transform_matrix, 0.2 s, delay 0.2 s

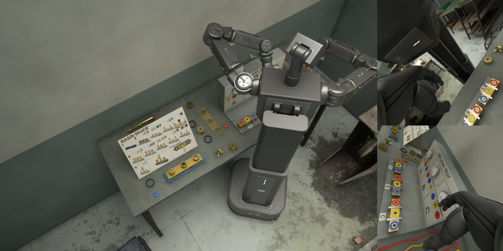R 482 -102 273, 0 -1 -100, -2 100 -1, 70, tips 12 -2 105, 20 80 105, 5 80 105, -8 34 56, -18 33 49. L 263 100 351, 1 0 -100, 89 45 1, 35, tips 13 -20 103, 20 -68 105, 5 -68 105, -9 -34 55, -18 -33 50. Base. Camera -884 181 1692, 49 18 -85, 22 -97 -8
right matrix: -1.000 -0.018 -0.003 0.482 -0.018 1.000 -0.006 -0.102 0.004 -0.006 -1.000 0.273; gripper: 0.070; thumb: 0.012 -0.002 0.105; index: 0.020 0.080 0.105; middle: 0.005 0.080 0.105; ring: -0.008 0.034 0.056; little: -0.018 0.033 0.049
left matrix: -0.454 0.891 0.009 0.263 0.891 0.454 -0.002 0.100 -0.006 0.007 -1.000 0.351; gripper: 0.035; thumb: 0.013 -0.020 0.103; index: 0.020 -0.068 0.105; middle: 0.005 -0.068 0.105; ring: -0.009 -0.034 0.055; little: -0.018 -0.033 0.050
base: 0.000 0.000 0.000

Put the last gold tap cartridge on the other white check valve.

right matrix: -1.000 -0.018 -0.004 0.482 -0.018 1.000 -0.006 -0.102 0.004 -0.006 -1.000 0.273; thumb: 0.012 -0.003 0.104; middle: 0.005 0.081 0.105
left matrix: -0.454 0.891 0.010 0.263 0.891 0.454 -0.003 0.100 -0.007 0.008 -1.000 0.351; gripper: 0.037; thumb: 0.012 -0.015 0.104; index: 0.020 -0.064 0.105; middle: 0.005 -0.064 0.105; ring: -0.009 -0.034 0.056; little: -0.017 -0.033 0.050
